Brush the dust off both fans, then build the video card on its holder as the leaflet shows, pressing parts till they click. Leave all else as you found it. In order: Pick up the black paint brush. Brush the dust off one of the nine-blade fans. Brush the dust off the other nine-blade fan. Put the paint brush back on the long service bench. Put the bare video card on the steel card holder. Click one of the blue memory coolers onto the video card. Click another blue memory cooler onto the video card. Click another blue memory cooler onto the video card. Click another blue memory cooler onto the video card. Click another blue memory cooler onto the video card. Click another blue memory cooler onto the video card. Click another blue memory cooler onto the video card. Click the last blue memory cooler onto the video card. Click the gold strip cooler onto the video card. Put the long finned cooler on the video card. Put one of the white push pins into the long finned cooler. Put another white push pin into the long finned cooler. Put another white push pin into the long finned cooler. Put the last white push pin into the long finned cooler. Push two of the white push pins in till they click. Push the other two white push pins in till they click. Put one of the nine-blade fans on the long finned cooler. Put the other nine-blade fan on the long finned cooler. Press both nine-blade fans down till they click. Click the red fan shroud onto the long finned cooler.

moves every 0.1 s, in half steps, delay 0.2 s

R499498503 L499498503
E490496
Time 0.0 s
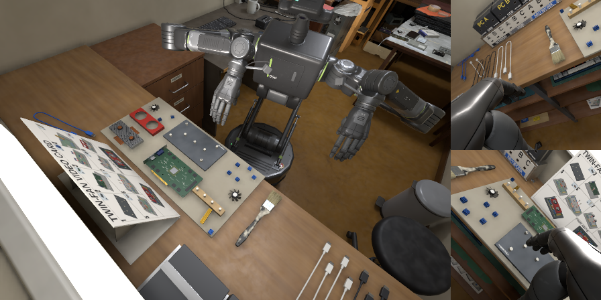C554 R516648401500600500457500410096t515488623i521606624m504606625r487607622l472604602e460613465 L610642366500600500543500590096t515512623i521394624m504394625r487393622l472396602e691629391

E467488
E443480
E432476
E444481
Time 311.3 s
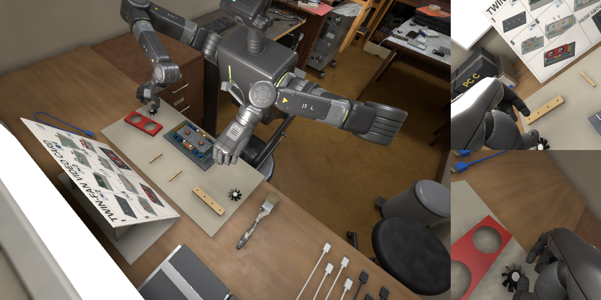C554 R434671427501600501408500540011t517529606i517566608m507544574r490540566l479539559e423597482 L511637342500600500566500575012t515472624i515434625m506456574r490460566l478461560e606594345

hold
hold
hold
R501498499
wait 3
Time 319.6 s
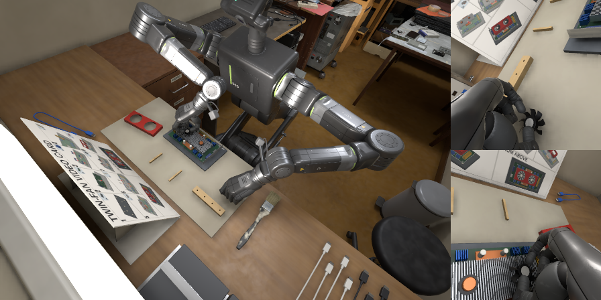C554 R477669392500600499402500481009t517530606i518564608m507544564r490543557l478542552e444591441 L524676331500600500597500524011t517471606i518434608m507457574r490460567l479461560e625621345

R500482503m500500506r500498506 L501502501t500500501
R499470501m500500506r500499504l500499503
R499450501m500500504l500500502 Li501505500
R496426504500498500500m500500503r500500502l500500502 Li500505500
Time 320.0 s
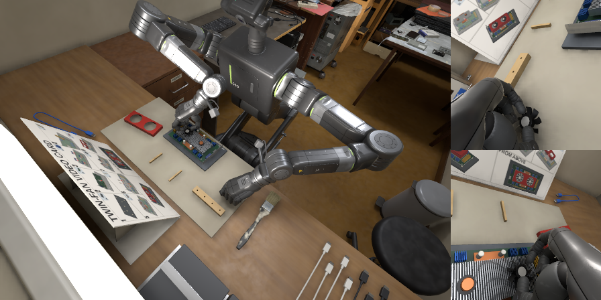C554 R477666392500600499402500481011t517528606i518565608m507544569r490542561l478540556e444590442 L524679330500600499597500524009t517471606i518436608m507457574r490460567l479461560e624622345

R488408508501494501500e497460547 Li500501499
R474402513500488500500e487462565 Lt500497499i500503498m500500499r500500499l500500499
R457406519500480500500r500499501l501500501e472476578 Lt501495498i501505497m500500497r500500497l500500498
R437424526500472500500e453496593 Lt500494498i501507497l501500497e500494500
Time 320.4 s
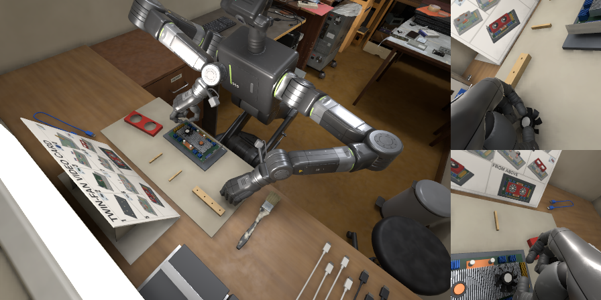C554 R476656392500600499402500480011t517528606i518565608m507544573r490541564l478540558e443584448 L524679330500600499597500524009t517471606i518438609m507457574r490460567l479461560e624622345

R417448534500464500500r500499501l501499501e439520607 Lm500500497r500500497
R406468537500458500500m500500501e434538617 L500498503t500495498m500500497r500500497l501499497
R401480541500454500500e438554621 L500492503m500500497r500500497
R401484541501454501500e448560620 L498476504500498500500
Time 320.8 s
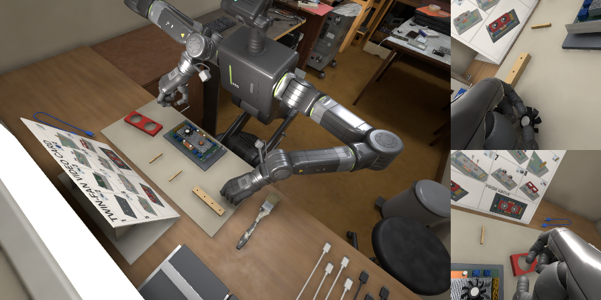C554 R464638397500600500408500462011t517528606i518565608m507544574r490540565l479539559e435582466 L524679330500600499597500524008t517470606i518437608m507457571r490460564l479461557e624621345

R404488541499456501500e461564613 L497454508500496500500m500500497r500500497l500500498
R417496537499462501500 L487438524500486500500t501497498i501505497m500500497l500500498
R438510528499472501500 L469436549500472500500t501499499i501504498m500500497r500499498
R464512514501484501500 L453448572500458500500t500499499m500499499l500499499
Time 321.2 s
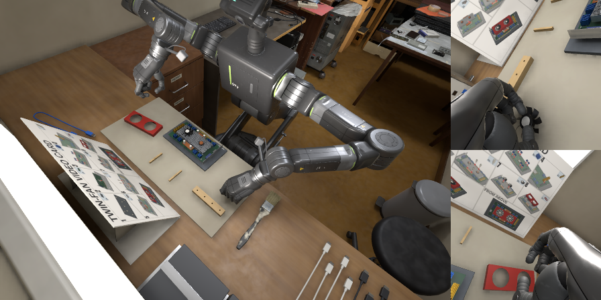C554 R447635404500600500422500438011t517528606i518565608m507544574r490540566l479539560e424594490 L524676331500600500597500525008t517470607i518437608m507457568r490460561l479460555e625620345

R486508505 L442468587500450500500t500498498r499498500l500499500
L438482594500446500500t500497498i501505498r499498499e379426471
R503498503499500501500 L438488597500444500500m500500499l500499500e352416480
R501498504 L438488597500442500500t500496498i501506497r500499498l500499499e332412496
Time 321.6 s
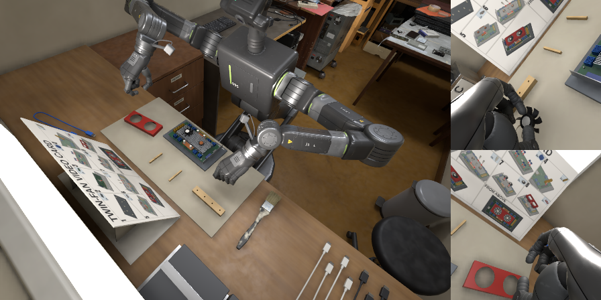C554 R436637408500600500433500425011t517528606i518565608m507544574r490540566l479539560e422601499 L515665344500600500587500549009t518470607i518437608m507456565r490459559l479459553e615612342

L436488599499442501500i501507497m500500498e316422514
L438492597499444501500t500495498r500499498l500500499e315436534
L441498594500446500500l500500499e322450553
L451508576500454500500m500499499e357468552
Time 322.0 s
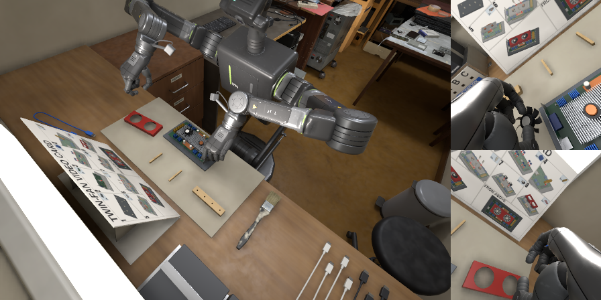C554 R436637408499600500433499425011t517528606i518565608m507544574r490540566l479539560e422601500 L502663363500600499562501579009t518470607i518437608m507456564r490458557l478458552e582595340

R503496500 L469520551501470501500
L488524525501486501500
L498514507
Lt500497498i501505498
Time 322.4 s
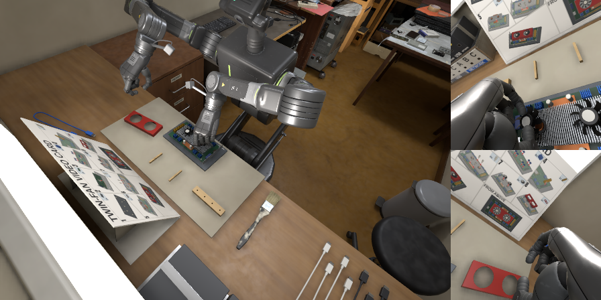C554 R435637409500600500433499425011t517528606i518565608m507544574r490540566l479539560e422601500 L492664378500600499535501594009t517470607i518437608m507455563r490457556l478458551e553588350

Lt500498498i500503498m500501501r500500501l501500501
Lm500501502r500501502l501501502
L501498501500498500500m500501503
Lt500499499i501504498r500501502l500501502
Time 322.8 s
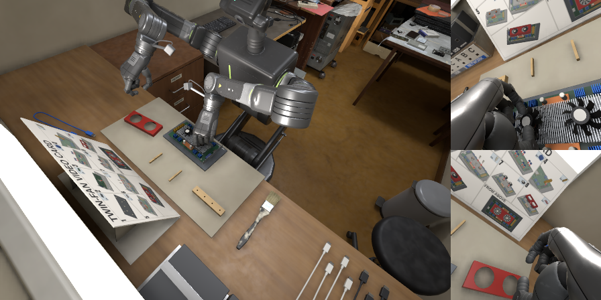C554 R436637408500600500433499425011t517528606i518565608m507544574r490540566l479539560e422601499 L492666379500600499533501594009t518470607i518437608m507455563r490457556l478458551e551589350

R504498499
R506498497
hold
Lm500500501
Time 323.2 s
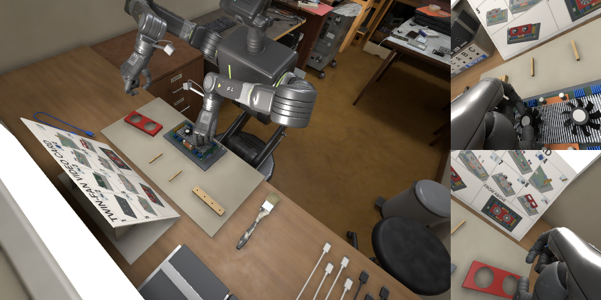C554 R435637408500600500433499425011t517528606i518565608m507544574r490540566l479539560e422601499 L491666379500600499532501595009t518470606i518437608m507456566r490458559l478459554e550589351

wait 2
Rt500500501i499501501
Rt501495508i498508510
Rt501481517i497523517
Rt501468517i498531515
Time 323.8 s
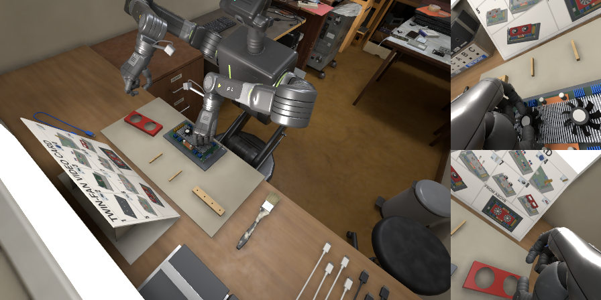C554 R436637408500600500433499425012t517528607i517566609m507544574r490540566l479539560e422601499 L491666379500600499532501595009t518470606i518437608m507456567r490458559l478460554e550589351

Rt498467509i500530505
Rt497477500
Ri501508498
hold
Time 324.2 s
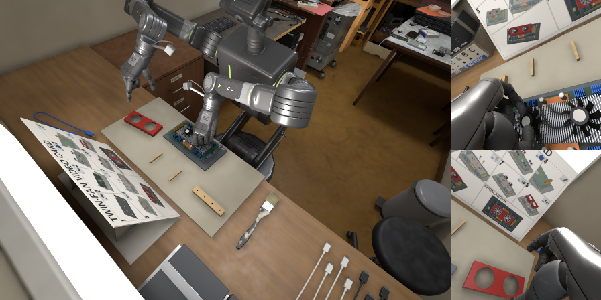C554 R436637408500600500433499425063t517495625i515601625m507544574r490540566l479539560e422601499 L491666379500600499532501595009t518470606i518437608m507456567r490458559l478460554e550589351

Ri500501500
hold
hold
hold
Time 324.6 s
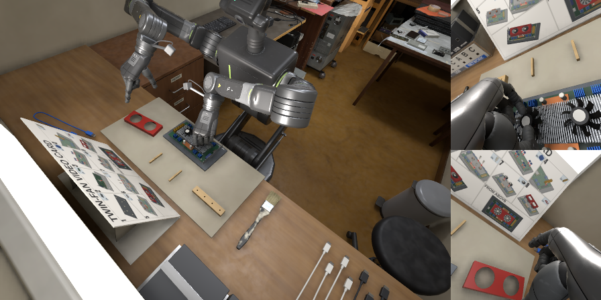C554 R436637408500600500433499425072t516488623i515606624m507544574r490540566l479539560e422601499 L491666379500600499532501595009t518470606i518437608m507456567r490458559l478460554e550589351

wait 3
R503496500t500502501
R501492499500498500500t500511502i500494502 L501500501
R499494499500494500500t500512502i500489502 L503502503
R493520498500490500500t500513501i500488501 L501504501501500501500
R484552498500484500500t499504500i499490500 L503504500
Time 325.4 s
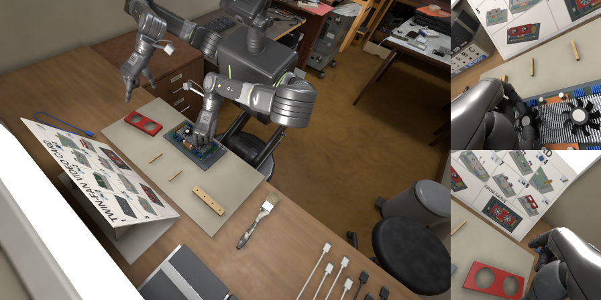C554 R436636408500600500434500425068t515491624i515604624m507544574r490540566l479539560e422601499 L491666379500600499532501595009t518470606i518437608m507456567r490458559l478460554e550589351

R480578497500480500500t499503499i499498499 L503504497
R477590496500478500500t500501500i500499500e491544522 L504504496
R480594497500480500500t500507500i500495500m500500498r500500499l500500499 L504504499
R484590498500484500500t500502500i500498500m499500500r500500501l500501500 L503504500
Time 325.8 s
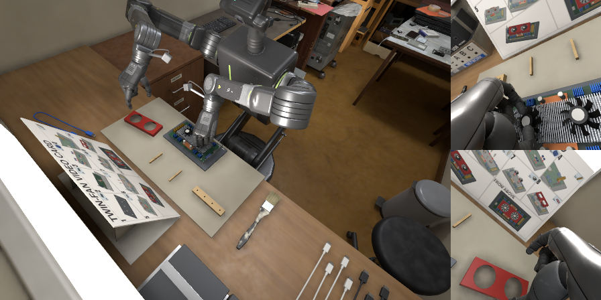C554 R432648407500600500443500418050t515502624i515591625m507544574r490540566l479539560e420607502 L491668379500600500532500595009t518470606i518437608m507456567r490458559l478460554e550590350

R490574498499490501500t500506500i500494500m500500499r500500499l500500499 L503504500
R496550498499494501500t500498500i500501500m500500501r500500501l500500501 L503504500
R500524500 L503504500i500504499
Ri500503500 Lt500498499
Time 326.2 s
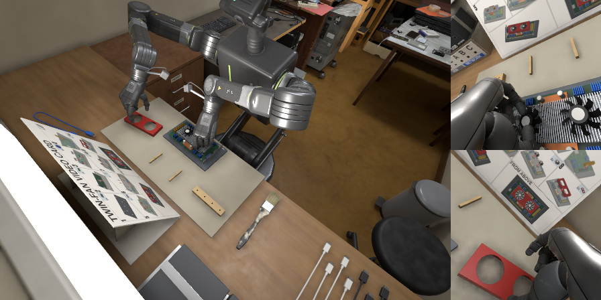C554 R429663407500600500451500413045t515506625i515588625m506544574r490540566l479539559e419615505 L491669379500600500532500595009t518470606i518437608m507456567r490458559l478460554e550590350

Lt500497499i501505498m500500499r500500499l501500499
Li501506498m500500498r500499498l501499498
Lt500496498m500500497
L503500500i501507497r500499498
L503494500m500499498l500500499
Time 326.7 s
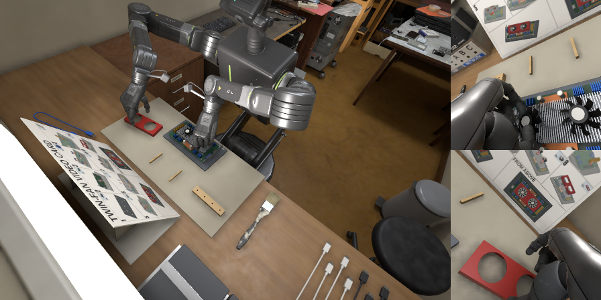C554 R429667407500600500452500412047t515505625i515589625m506544574r490540566l479539560e418617505 L492669379499600500532500595009t517470606i518437608m507456566r490458558l479459553e550591350

L503490500
L503486500t500495498
L503486500t500496498i501506498r500499499
L503488500t500498499i501504499
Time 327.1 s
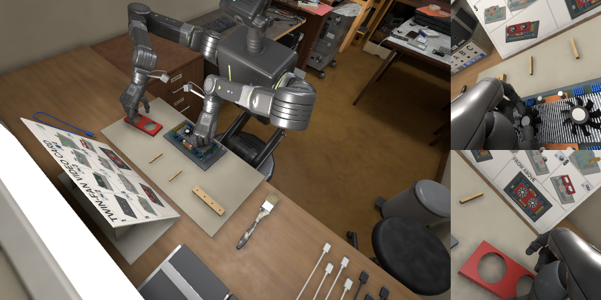C554 R428667407500600500452500412047t515504625i515589625m506544574r490540566l479539560e418617505 L491668379500600500532500595009t517470606i518437608m507455563r490457557l478459551e550590350

R503498500 Lt500499499m500501502r500501501l500500501
Lm500501503r500501502l500500502
Lr500501503l500501502
Li500504498m500500502
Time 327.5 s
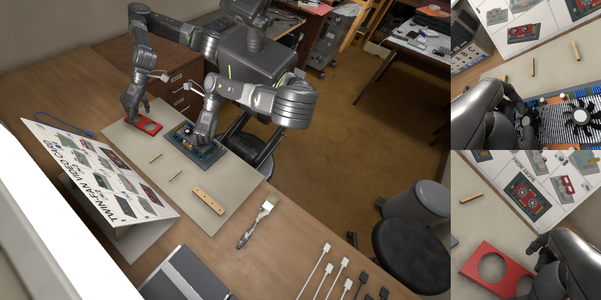C554 R429667407500600500452500412047t515504625i515589625m506544574r490540566l479539560e419617505 L492666379500600500532500595009t517470606i518437609m507455564r490457557l478459552e551589350

hold
hold
hold
L503498500
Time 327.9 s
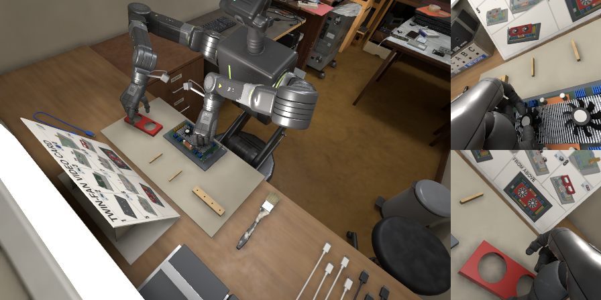C554 R429667407500600500452500412047t515505625i515589625m506544574r490540566l479539560e418617505 L492666379500600500532500595009t518470607i518437609m507456566r490458559l478460553e551589350

L504498499
hold
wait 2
L501500504
L498502507500498497500
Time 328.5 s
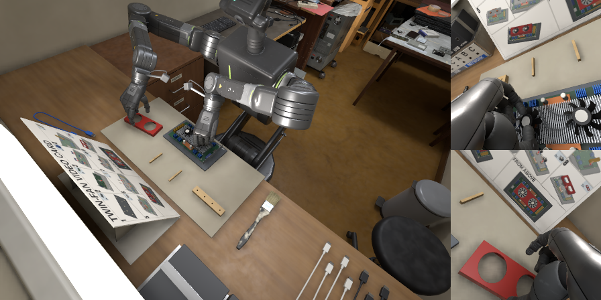C554 R429667407500600500452500412047t515504625i515589625m506544574r490540566l479539560e418617505 L492666379500600500532500595009t518470607i518437609m507456567r490458559l478460553e551589350

L498504504
L501504499
L506504497
L506504497
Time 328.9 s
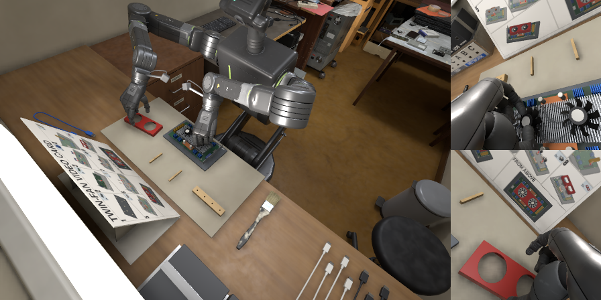C554 R429667407500600500452500412047t515505625i515589625m506544574r490540566l479539560e418617505 L491667379501600500531500595009t518470607i518437609m507456567r490458559l478460553e550590351

L504504499
L503504500
L501504501
L503504500
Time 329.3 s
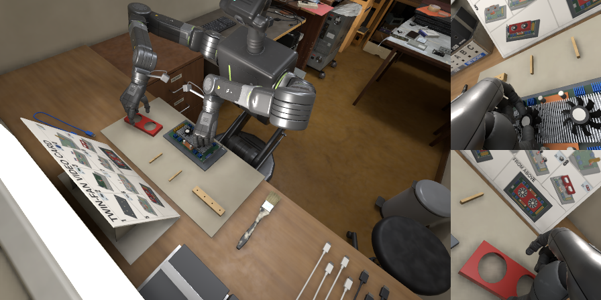C554 R429667407500600500452500412047t515504625i515589625m506544574r490540566l479539560e418617505 L492668379501600500531500595009t518470607i518437609m507456567r490458559l478460553e550590350

L503504500
Lt499498499l501500501
Li501505498l501500500
Lt499497499i501506498m500500499r500500499l500499499
L503502500t499496498i501506497m500500498r500500498l500499498
L503498500t499495498i501507497m500500497
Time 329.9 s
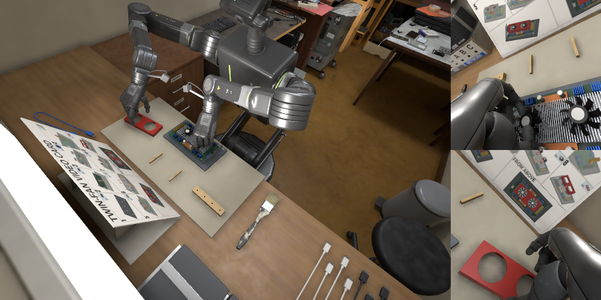C554 R429667407500600500452500412047t515504625i515589625m506544574r490540566l479539560e418617505 L492669379501600500531500595009t517470606i518437608m507456567r490458559l479460554e549591350

L503492500r499499498
L503488500m500499498l500499499
L503486500t500496498i501506497
L503488500r500500499
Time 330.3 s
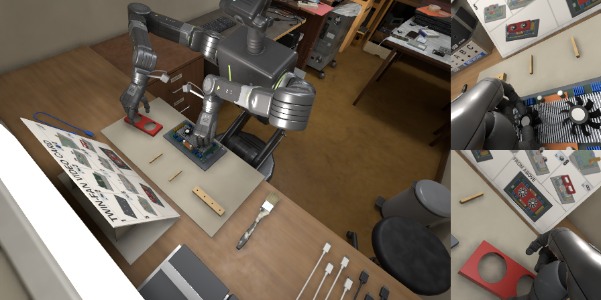C554 R429667407500600500452500412047t515504625i515589625m506544574r490540566l479539560e418617505 L492668379501600500531500595009t517470606i518437608m507456564r490457557l478459552e550591350

L503490500
L503492500i501507497
hold
hold
